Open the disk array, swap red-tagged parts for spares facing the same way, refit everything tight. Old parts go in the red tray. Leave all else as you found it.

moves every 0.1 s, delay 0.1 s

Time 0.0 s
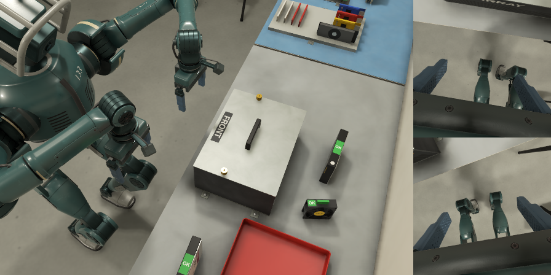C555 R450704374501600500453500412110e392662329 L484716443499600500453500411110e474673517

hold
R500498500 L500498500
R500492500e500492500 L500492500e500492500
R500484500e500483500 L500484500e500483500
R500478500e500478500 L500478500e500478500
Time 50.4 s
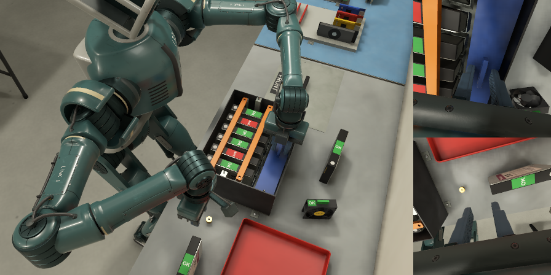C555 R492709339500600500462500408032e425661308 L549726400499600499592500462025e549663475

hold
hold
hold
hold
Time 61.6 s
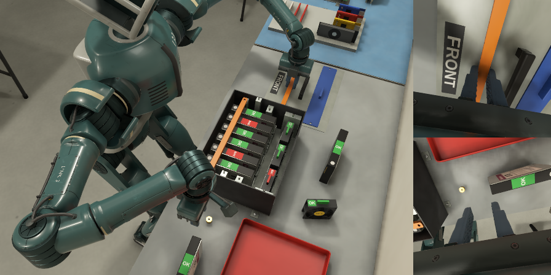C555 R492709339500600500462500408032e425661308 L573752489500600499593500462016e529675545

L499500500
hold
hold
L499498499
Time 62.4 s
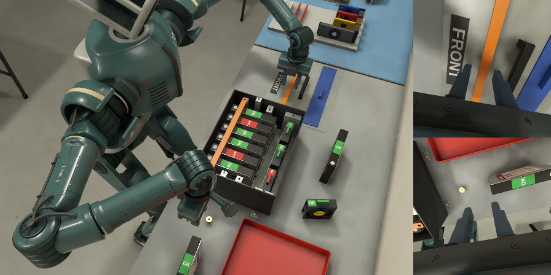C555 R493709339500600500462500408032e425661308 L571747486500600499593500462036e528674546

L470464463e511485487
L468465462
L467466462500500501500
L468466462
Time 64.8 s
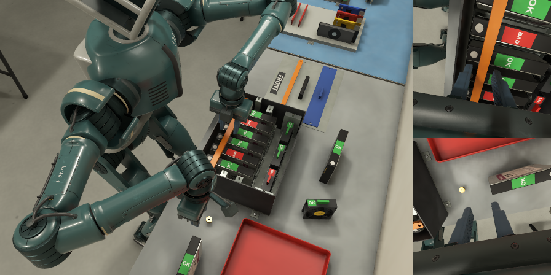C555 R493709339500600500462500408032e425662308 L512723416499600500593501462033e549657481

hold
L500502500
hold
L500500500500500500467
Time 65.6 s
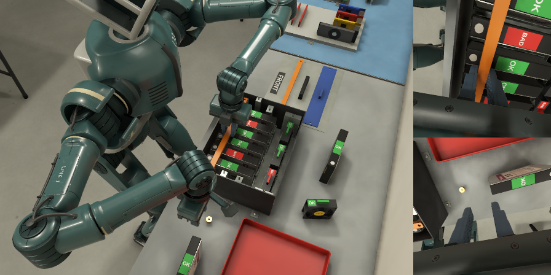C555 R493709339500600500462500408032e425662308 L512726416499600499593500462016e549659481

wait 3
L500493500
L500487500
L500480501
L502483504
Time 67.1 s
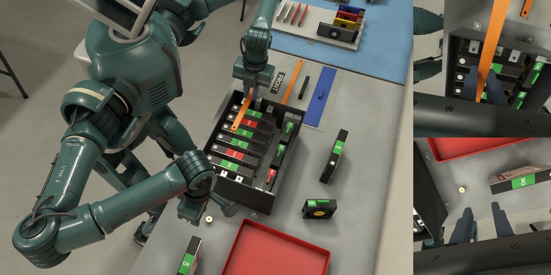C555 R492709339500600500462500408032e425662308 L531713443499600499592500462015e544657518

L534492548
L534492549
L533495548501499499500
L531502546
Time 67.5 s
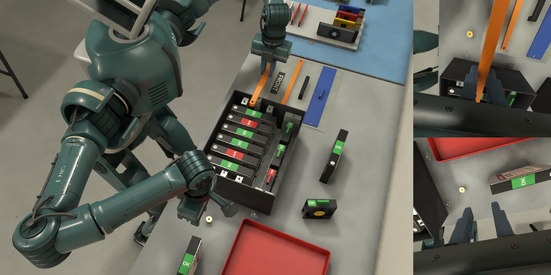C555 R492709339500600500462500408032e425662308 L545709465499600499592500462015e533662539

L527516540
L523531533
L518544525e488509510
L514552520
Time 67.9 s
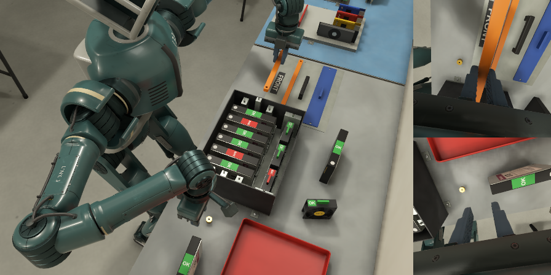C555 R492709339500600500462500408032e425662308 L557716483500600499593500463015e523668550

L512554518
L511555517501501500500
L508547513
L505537507500500499500
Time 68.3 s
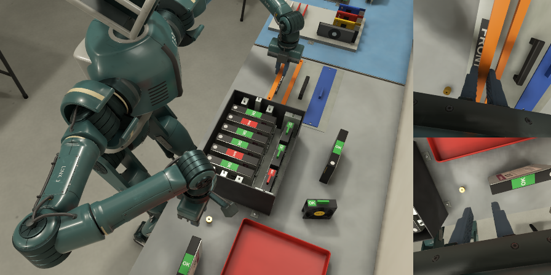C555 R492708339500600500462500408032e425661308 L562740491499600500593501462015e521673552

L502526503
L500518501
L500509500
hold
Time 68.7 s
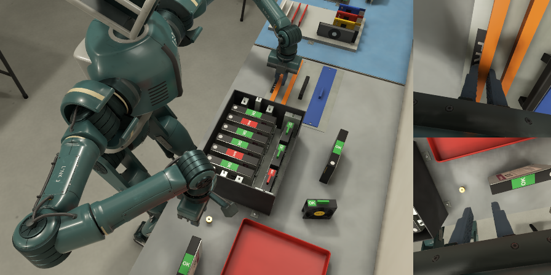C555 R492709339500600500462500408032e425661308 L564752493500600500593500463015e522675551

hold
L500503500500500500521
hold
hold
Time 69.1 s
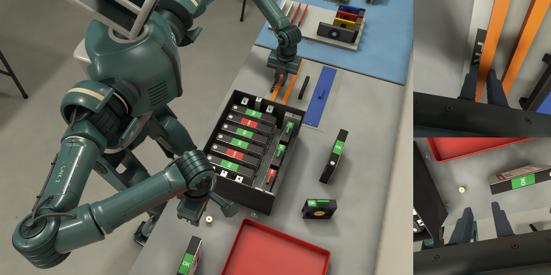C555 R492709339500600500462500408032e425661308 L564753493500600499593500463020e522675551

hold
R501500502 L498499500
R506501514 L499487497
R513503529 L503472492500500500508
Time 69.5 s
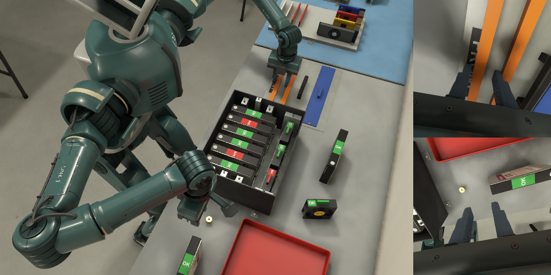C555 R493709339500600500462500408032e425661308 L564753493500600499593500463036e522675551

R519505542e540482504 L508464479
R522506551e550479508 L512463466500501500500
R523506553501500500500e554481513 L515469457
R523506554e556484518 L517475451500501500500e532486461
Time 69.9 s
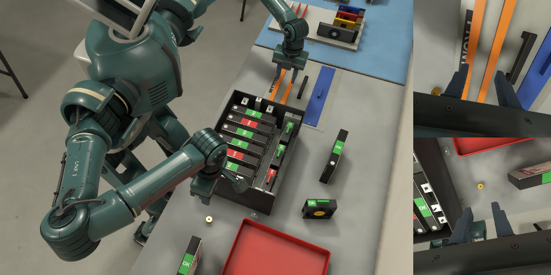C555 R500710357500600499462499408032e442654310 L567739484500600499592500462044e527672547

R524506554e557487524 L518478449
R524506554e555489529 L517478449500501500500
R524506555e553492533 L517477448
R524506554e550495537 L518477449500501499500
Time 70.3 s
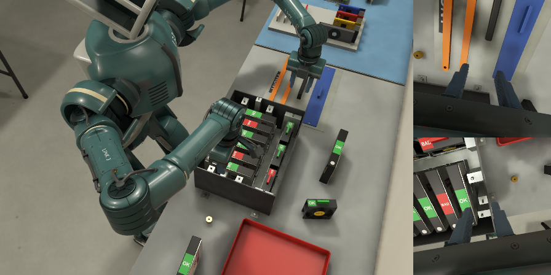C555 R510713380500600500462500408032e467648321 L574728462499600500592500460044e541667529

R524506554e546497541 L518479449500501499500
R524506555e542500544 L518482448500501499500
R524506554e538503546 L518489447500501499500
R524506553501500499500e533504546 L518495446500502499500
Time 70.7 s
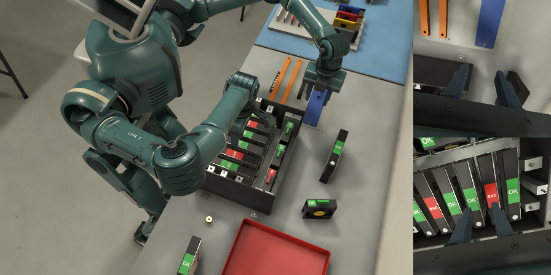C555 R520716404500600500462500408032e488647339 L582719439500600500591500459044e549662507

R521505545e525504541 L519502446
R516503536 L519506447500501499500
R509502520 L516506453500501499500
R503500506 L513504464
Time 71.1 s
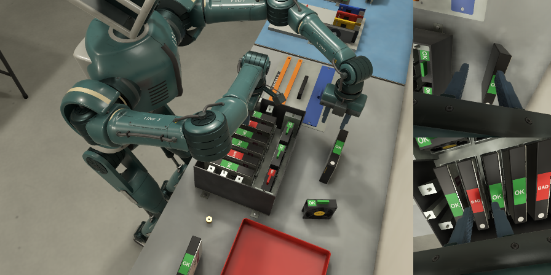C555 R529718424500600500462500408032e499648358 L590719416499600500590501457044e550664479

L507503481499501499500
L503502495
R501500500
hold
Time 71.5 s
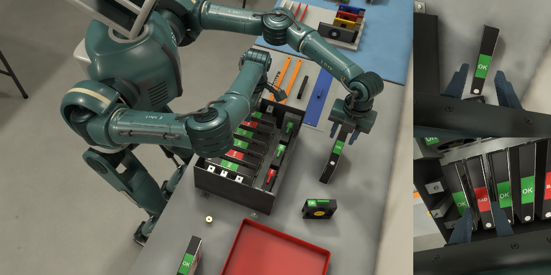C555 R530718426501600500462501408032e500649359 L593720405499600500590500456044e547666464

hold
hold
R501510499 L499510497
R501520498 L498519494
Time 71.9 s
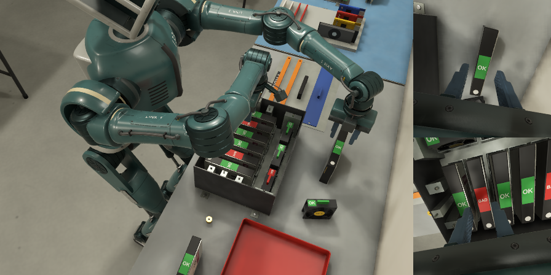C555 R530718426501600500462501408032e500649359 L594720406500600499590500456044e547666465

R501524498 L499524494501501500500
R501523499 L500524497
R500519500 L500520499
R500513500 L500513501
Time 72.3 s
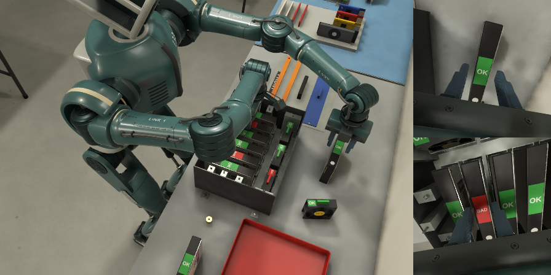C555 R530728425501600500462501408032e501654359 L593730404500600500590500456044e546671462

R500506500 L500506500
hold
hold
R500500500499500500468 L499500500500500500460
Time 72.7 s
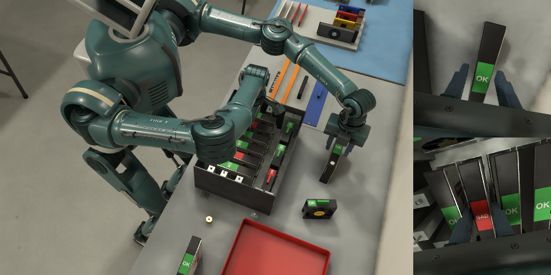C555 R530731425501600500462501408032e502656359 L593733404500600500590500456044e546673462

L500500500500500500460
L500500500500500500460
L500500500500500500466
hold
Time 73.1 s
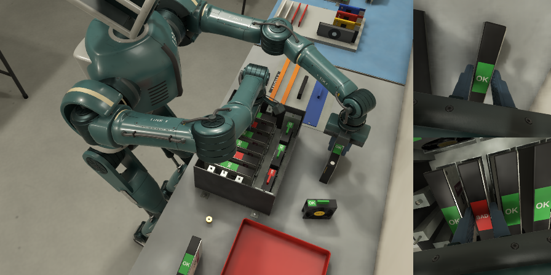C555 R530731425501600499462500408026e502655360 L593733404500600500590500456026e546673462

hold
hold
hold
R500488500 L499491502
R500474500 L499481507
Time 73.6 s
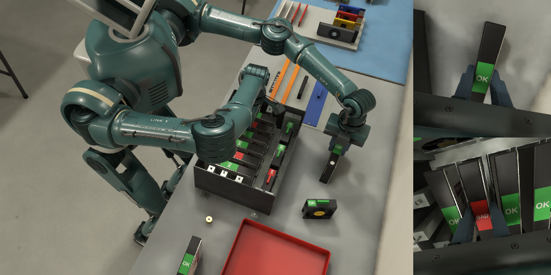C555 R530731425501600499462500408026e502655359 L593733404500600500590500456026e546673462

R500456500 L497468520
R500443500e489471498 L493462533
R501438499e488470499 L492460543
R501440496e487473498 L492460547
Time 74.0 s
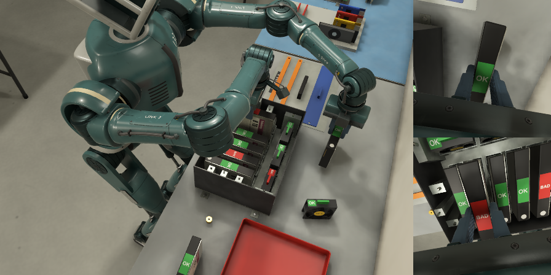C555 R530711425500600500462500408026e499647358 L591721414500600500589500455026e549666474

R502454484 L491461547500499501500
R504470471 L491462548
R507489456 L491463548
R509501445 L491465550
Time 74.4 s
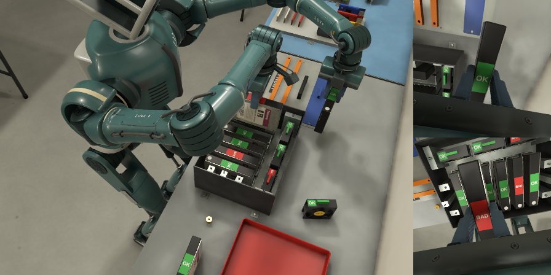C555 R532694416501600500462500408026e493639354 L588705436500600500590500456026e549658497

R509505438 L491470553
R509502438e478509465 L490475555
R509498439e477506471 L489480557
R509495439e478506475 L490483557
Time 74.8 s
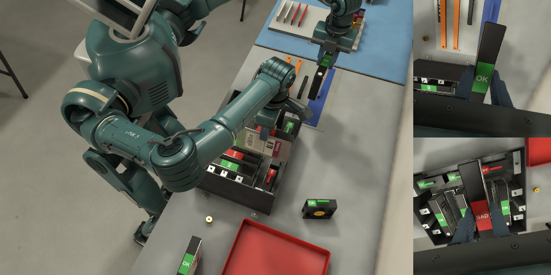C555 R536696389501600500462500408026e485644337 L584693459500600500590500456026e544654518

R509493439e479506478 L491486550499500501500
R509494439e482506482 L493488538
R510503439e485509484 L496492522
R509515444e488513486
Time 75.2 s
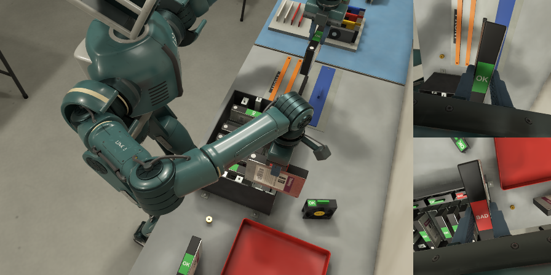C555 R541695361501600500462500408026e476647327 L580689478500600499590500456026e536656534

R507530451e493518488
R506542459e496522490
R505547465e498523492
R505548468e500523494
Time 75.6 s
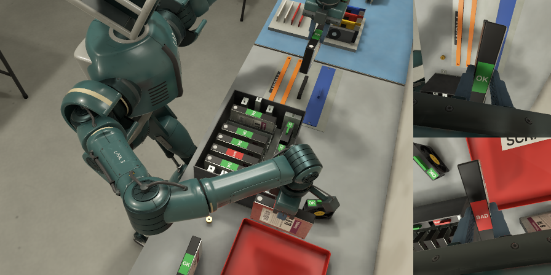C555 R544710340500600500462500408026e472655321 L580689479500600500590500456026e535656535

R504543475e502519497
R502534486
R501524495 L499498501
R500516499
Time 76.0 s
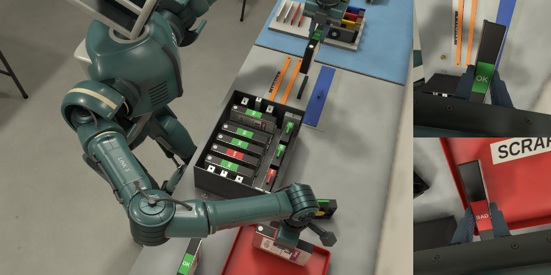C555 R546729331500600500462500408026e472664319 L580689479500600500590500456026e535656535

R500508501
hold
hold
L490499490500508500500
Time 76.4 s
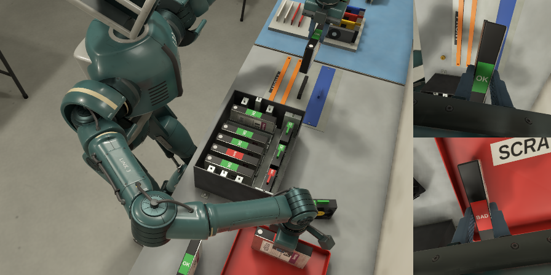C555 R546731331500600499462500408026e473666320 L580689479500600500590500456026e535656535

L479500479500517500500
L469501469500525500500
L464502463500530500500e506495489
L462502461500532500500e507492485
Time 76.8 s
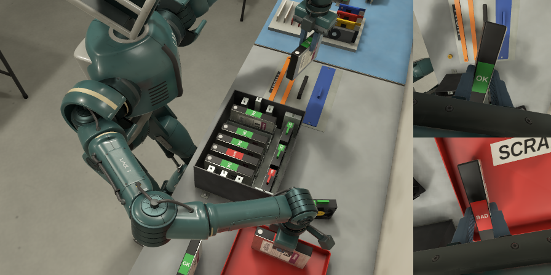C555 R546731331500600499462499408026e473666320 L570690469500600500573500432026e536656533

L461502461500532500500e509493481
L460502461500532501500e511494477
L461502461500532501500e512493473
L461503461500532500500e512494469
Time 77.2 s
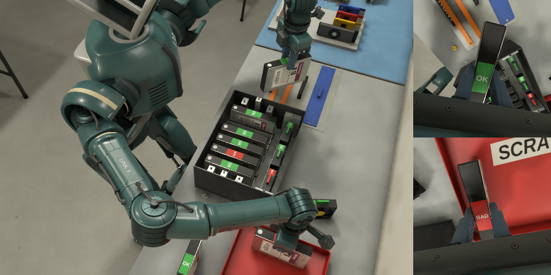C555 R546731331500600499462499408026e473666320 L553692452499600500532500405026e540653526

L462506462500531500500e511494466
L462510462500531500500
L464512463499530500500
L469513470500525500500
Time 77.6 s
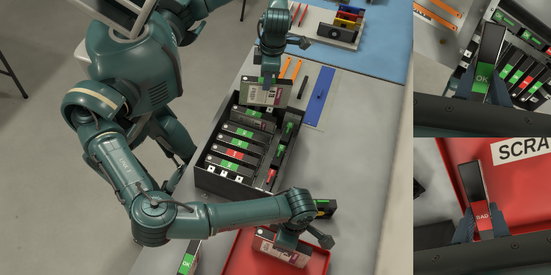C555 R546731331500600499462499408026e473666320 L536696435500600500485500401026e545651511

L477511477500519501500
L488505488500510500500
hold
L500497500500500500500
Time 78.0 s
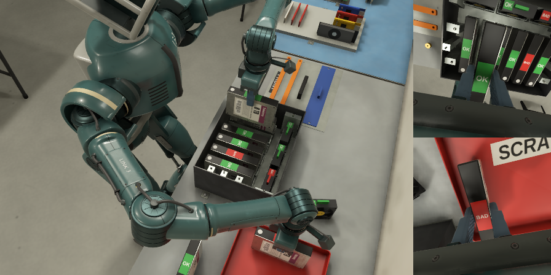C555 R546731331500600499462500408026e473666320 L528700426500600500462500408026e548653499

hold
L500500500
L500511501499500499500
L500522501499500498500
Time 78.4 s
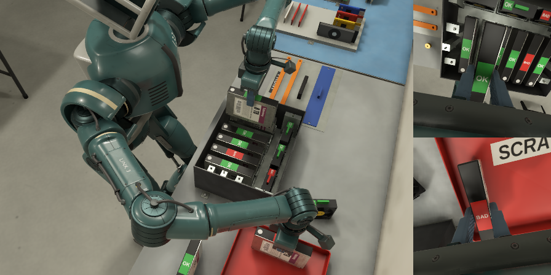C555 R546731331500600499462500408026e473666320 L528701426500600500462500408026e548653499

L500530501e503512501
L500534501e503514500
L500534501e503516499
L500531500e502515496
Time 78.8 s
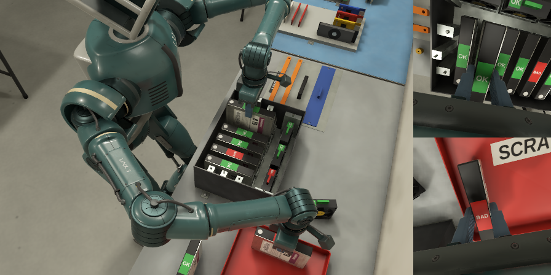C555 R546731331500600499462499408026e473666320 L528716427501600499462500407026e550659499

L499528500e502512498
L499527501
L500521501
L500514501
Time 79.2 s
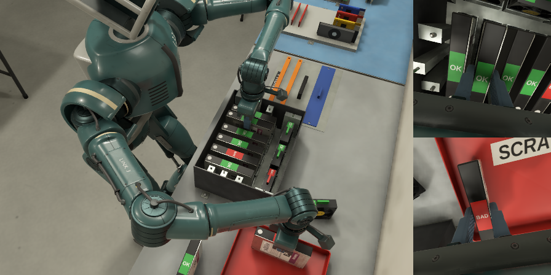C555 R546731331500600499462500408026e473666320 L528729426501600499462499407026e551665498

L500506501
hold
L500501501
hold
R499503501500500500518 L500503501501500500510
L500503501501500500506
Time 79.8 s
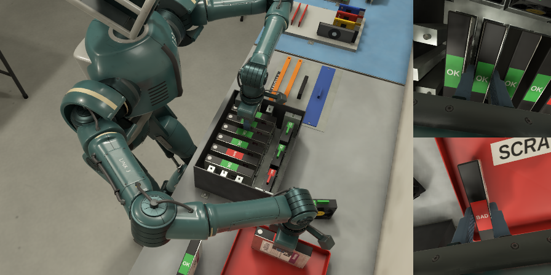C555 R546731331500600499462500408026e473666320 L528731426501600499462499407026e551667498

hold
R501499499
R500497500 L499497500
R499484502 L500484501
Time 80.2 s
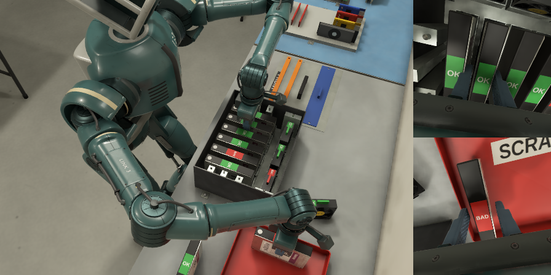C555 R546732331500600499462500408044e473666320 L528732427501600500462500407032e551668498

R497471507500500500488 L502470503500498500504
R493469518 L505463509500493500500
R488474530 L510463518500488500500
R482484542 L517474530500480500500
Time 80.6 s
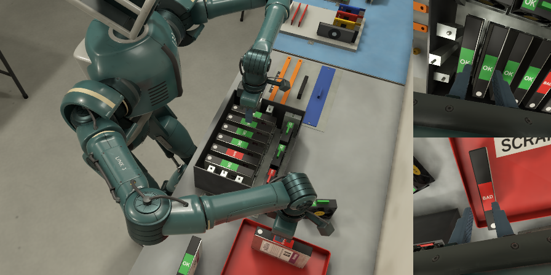C555 R543721337501600500462500408032e471662319 L530719430501600500469500405036e550662501

R478493552 L522486541499472501500
R477498555e502491503 L525497547499467501500e482501554
R478499556 L527504549500466500500
R477500556 L527506551501466500500
